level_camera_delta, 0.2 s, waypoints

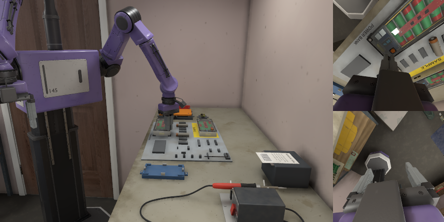R -418 210 588, 0 100 0, -70 0 -72, 94. L 9 388 1083, 0 100 0, 80 0 60, 5. Base. Camera 439, 0 27 96, 100 1 0

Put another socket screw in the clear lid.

R500500500 L500500500500566500495 B500500500
